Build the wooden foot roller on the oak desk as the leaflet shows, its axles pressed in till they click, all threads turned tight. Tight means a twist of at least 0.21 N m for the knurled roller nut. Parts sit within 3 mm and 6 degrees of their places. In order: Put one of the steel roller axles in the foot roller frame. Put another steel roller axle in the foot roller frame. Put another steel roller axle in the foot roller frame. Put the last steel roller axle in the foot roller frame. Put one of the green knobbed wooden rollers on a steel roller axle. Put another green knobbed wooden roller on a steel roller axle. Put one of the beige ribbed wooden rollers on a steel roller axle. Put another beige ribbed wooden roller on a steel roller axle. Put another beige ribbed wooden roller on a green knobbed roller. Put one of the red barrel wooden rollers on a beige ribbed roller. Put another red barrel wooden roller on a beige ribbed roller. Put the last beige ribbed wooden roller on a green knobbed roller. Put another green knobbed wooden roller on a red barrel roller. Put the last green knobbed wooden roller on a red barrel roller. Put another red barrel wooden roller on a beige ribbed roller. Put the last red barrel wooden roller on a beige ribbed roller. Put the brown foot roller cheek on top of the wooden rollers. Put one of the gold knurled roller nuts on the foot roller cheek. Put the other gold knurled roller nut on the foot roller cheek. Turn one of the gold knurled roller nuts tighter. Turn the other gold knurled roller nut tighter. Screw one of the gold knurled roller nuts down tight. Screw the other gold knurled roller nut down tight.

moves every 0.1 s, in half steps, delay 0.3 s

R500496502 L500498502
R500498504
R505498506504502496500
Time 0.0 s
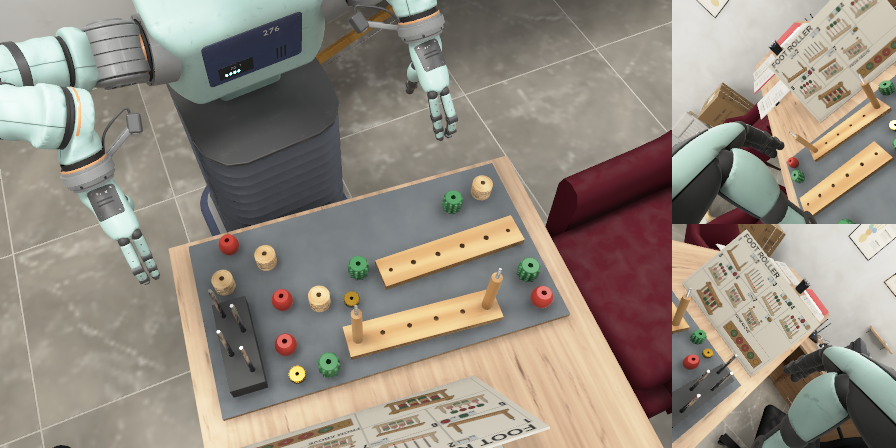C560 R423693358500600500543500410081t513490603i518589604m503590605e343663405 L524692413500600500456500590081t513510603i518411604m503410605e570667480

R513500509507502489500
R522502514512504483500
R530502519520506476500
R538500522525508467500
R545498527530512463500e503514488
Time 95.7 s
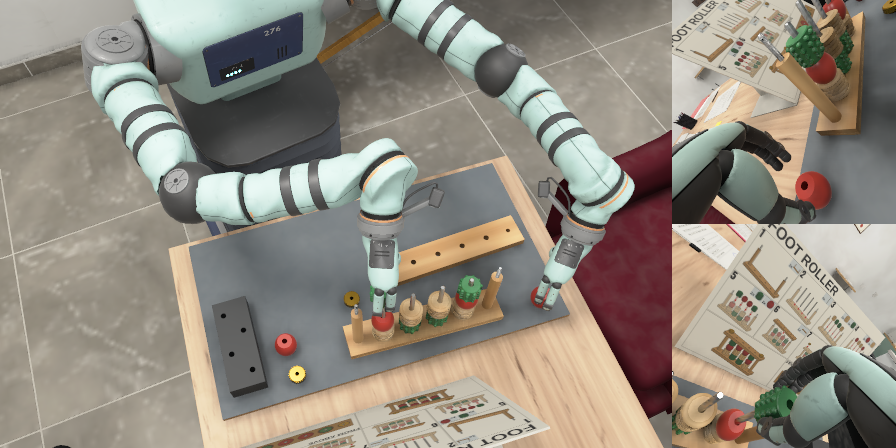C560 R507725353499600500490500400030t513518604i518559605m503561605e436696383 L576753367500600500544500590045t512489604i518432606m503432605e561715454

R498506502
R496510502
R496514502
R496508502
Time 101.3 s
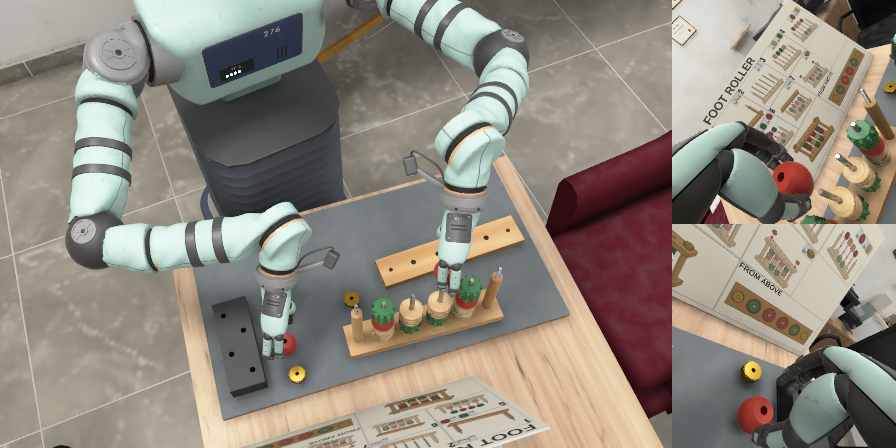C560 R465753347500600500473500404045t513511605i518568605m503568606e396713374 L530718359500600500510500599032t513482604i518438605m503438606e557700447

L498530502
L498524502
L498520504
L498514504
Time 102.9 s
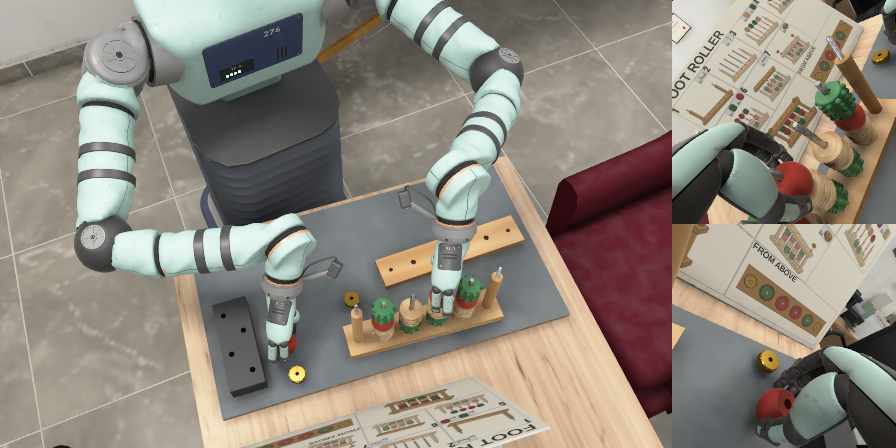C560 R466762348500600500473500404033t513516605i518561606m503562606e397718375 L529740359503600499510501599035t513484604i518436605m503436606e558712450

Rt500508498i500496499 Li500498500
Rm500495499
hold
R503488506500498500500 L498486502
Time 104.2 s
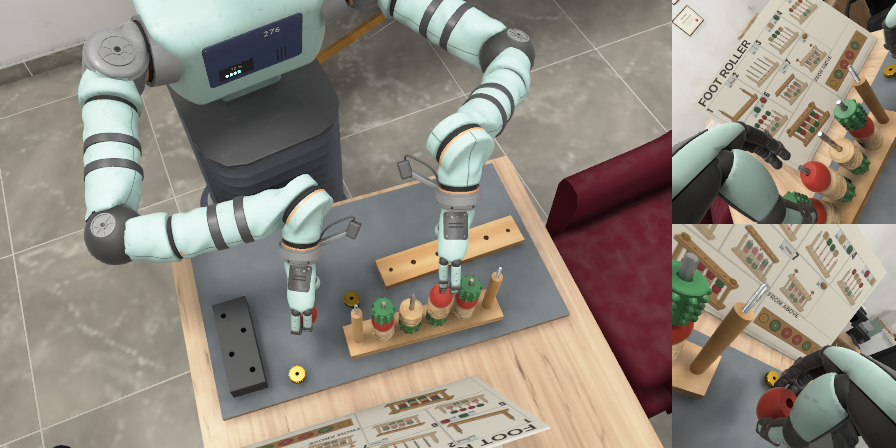C560 R477745356500600500485500401031t513518604i518561605m503562605e406708374 L531726366502600499501501600055t513494604i518427606m504427606e562704454

R565440509500482500500e560486516 L511584551502480502500
R577462502500478500500 L511586545502482502500
R584482493500476498500t499510498 L508576539502486502500
R587494483500476498500t500511498i499495499 L505556530500490500500
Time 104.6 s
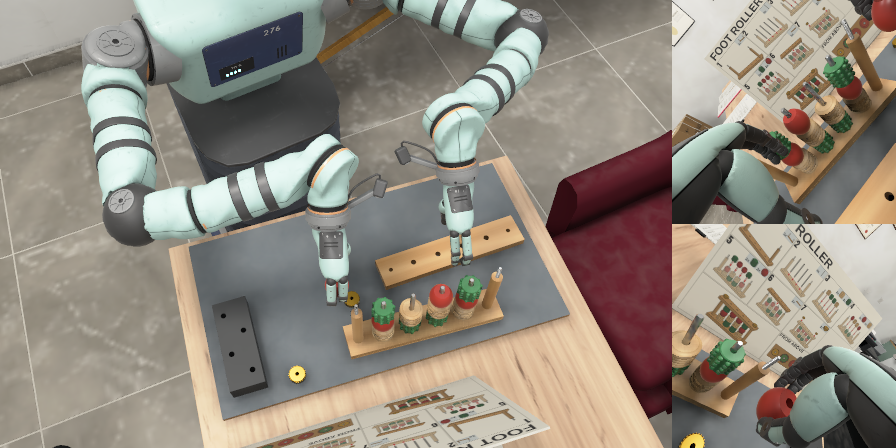C560 R491729360500600500499500400031t513518604i518561605m503562605e417697375 L536738382501600499480501598066t512500604i518422606m504422606e570708468

R576500480498478498500t500513498i499494499m500494499 L502532518500494500500
R556500482498482498500 L499510508
R531500487498490498500
R509500493498496496500
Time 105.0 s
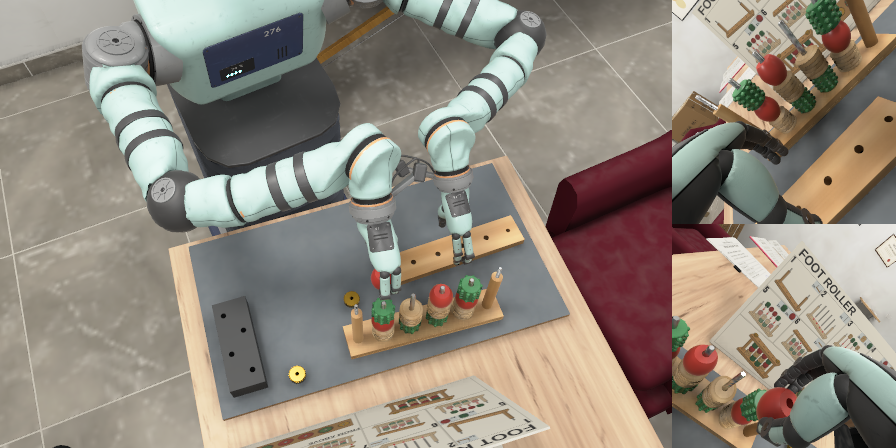C560 R510724359499600501516501401031t513518604i518561605m503562605e433698381 L538755391500600499469501595066t512500604i518422606m504422606e572716476

Rt500509498i500495499m501494498
Rt500507499i500496500m501495499
L498496502
hold
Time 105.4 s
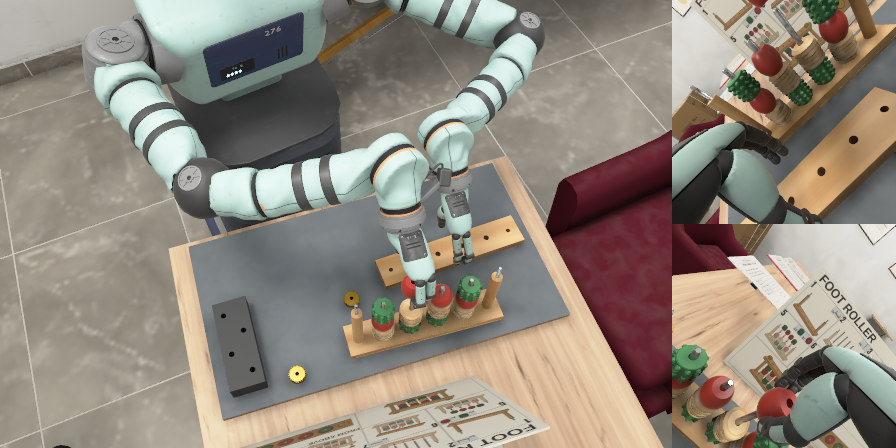C560 R519725356499600500525500403031t513518604i518561605m503562606e440698385 L538757392499600500468500595066t512500604i518422606m504422606e572717476

Rt500508498
R494498501 L496496500
hold
hold
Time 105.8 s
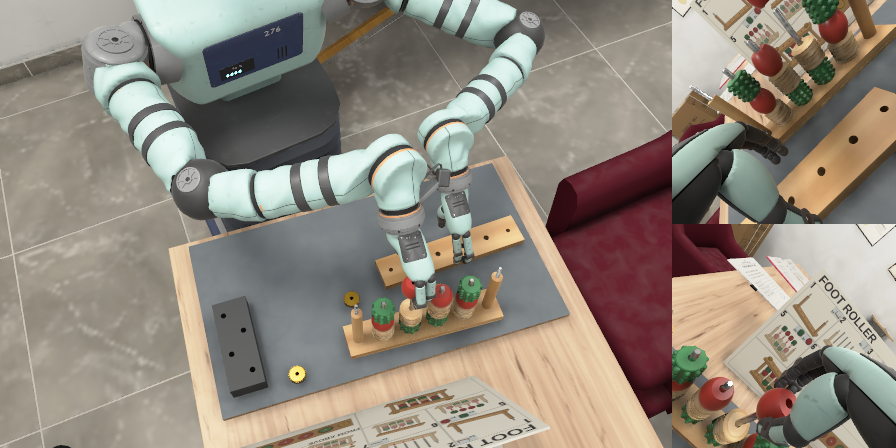C560 R519725356500600500525499403031t513518605i518561605m503562606e439698385 L538757392499600500468500595066t512500604i518422606m504422606e572717477

hold
R498504502498500500500
R500510504496500502500
R500514504496500502500 L498498500500498500500
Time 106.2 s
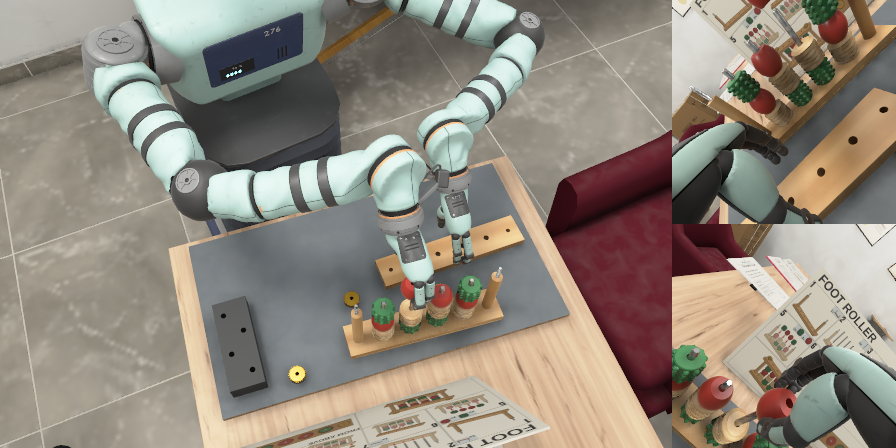C560 R519725356500600500525499403031t513518604i518561605m503562606e439698385 L538757392499600500468500595066t512500604i518422606m504422606e572717476

R498516502
hold
R496500502
hold
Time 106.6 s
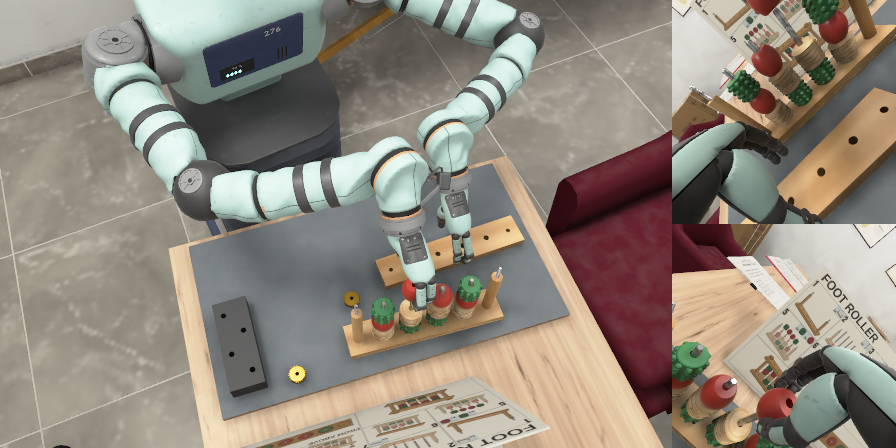C560 R519727356499600497525498403031t513518604i518561605m503562606e440699386 L538757392499600500467500594066t512500604i518422606m504422606e572717476

hold
R498520502t500510498i500496499m500495498 L498512502500502498500
R498542500500500498500t500508499m500496499 L498530502t500497500i500502500m500502500
R496548500t500503500i500499500m500499500 L498532500t500491500i500507500m500508500
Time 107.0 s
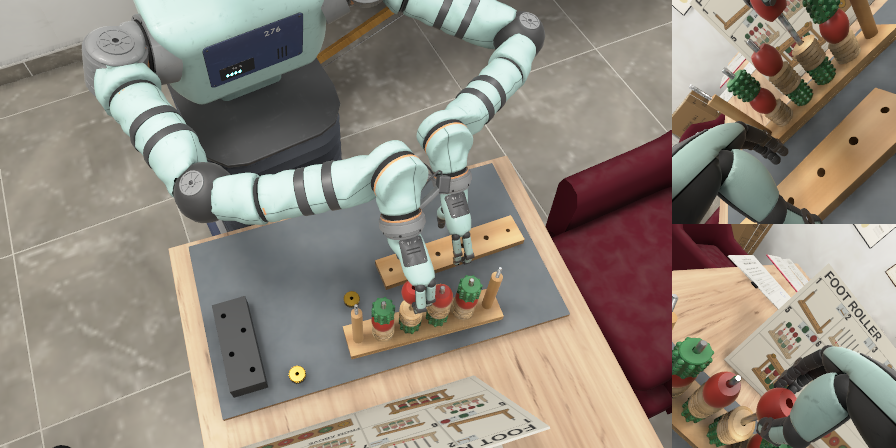C560 R519729356499600497525498403031t513518604i518561605m503562606e440700386 L538757391499600500467500594066t512500604i518422606m504422606e572717476

R496542500t500499500i500501500m500501500 L498524500t500488500i500511500m500511500
R496524502t500499500i500502500m500501500 L498510502t500489500i500511500m500511500
Rt500498500i500502500m500502500 L496502502t500498500i499500500m500499499
Rt500498500i500503500m500503500 Lt501490500i499502500m500500499
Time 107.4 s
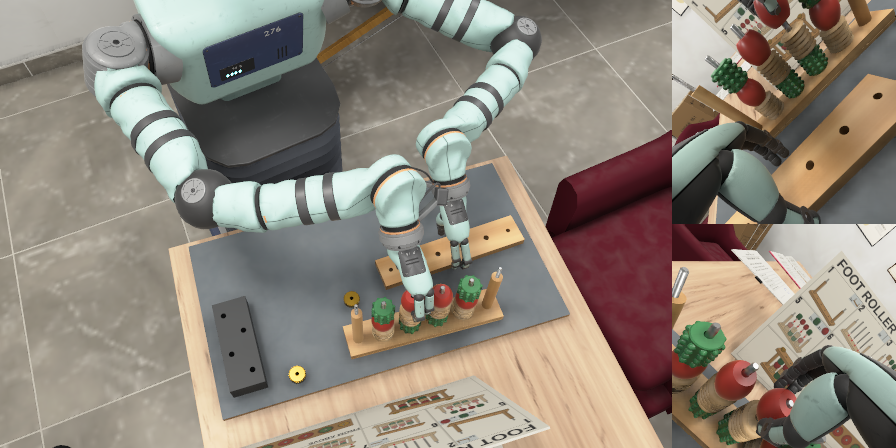C560 R519738356500600497525497403032t512517604i518561605m503563606e439705385 L538763391500600500468500595056t513495605i518426606m504426606e571720477

Rt500494500i500506500m500506500 L498500502t501483499i499507500m500502499
Rt500495500m500504500 Li500509500m500505500
Lt501482498i500512499m500508499
R498492500 L498494498t501480497i500515499m500510499
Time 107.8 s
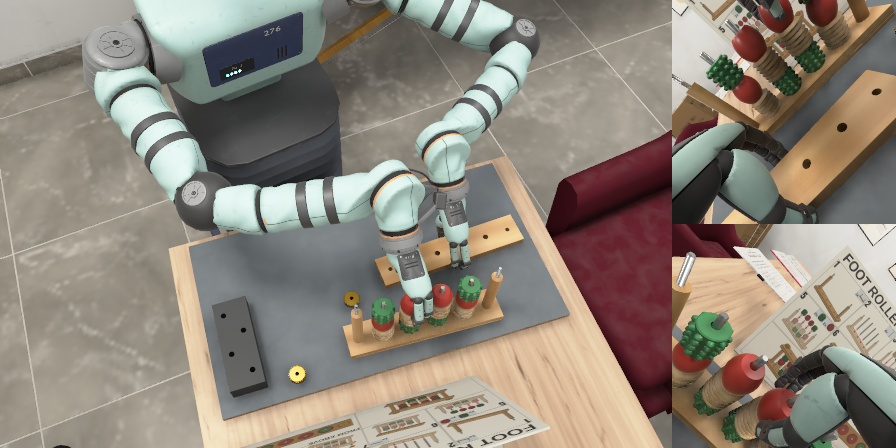C560 R519740356500600497525497403037t512515604i518564605m503566606e438707386 L538764392500600500468500595052t513492605i517428606m504427605e571721477

R496474500 L495476492t502474495i500518498m500511498
R492456501 L492452485t502473494
R484442498 L487426473500502500500t502472494i499518497m500511498e496460462
R473438493t500503500i499498500m501497499 L484406461
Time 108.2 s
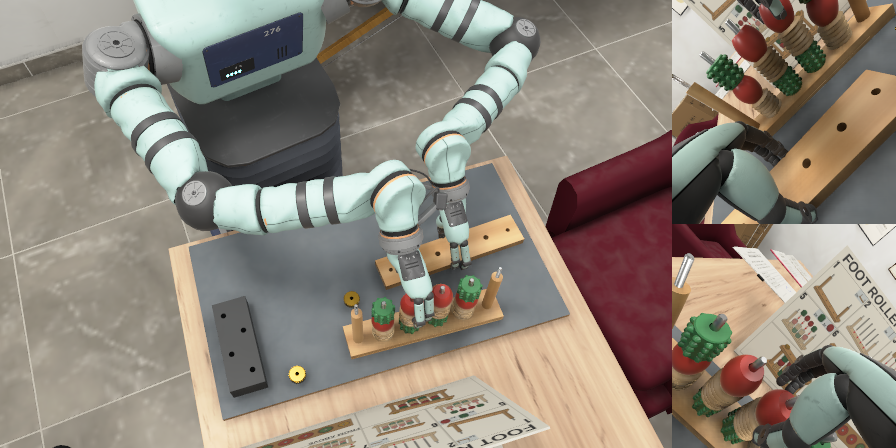C560 R519740356500600497525497403045t512510604i518568605m503569606e439707386 L538764391500600500468500595051t513492605i518429606m504428605e571721477

R448450483502500500500t501508500i499496500 L482400458500502500500
R425466474t500502500i500498500 L481402456500504498500
R414472467502500500500m500499500 L481404450
R412478467 L480410446500502500500
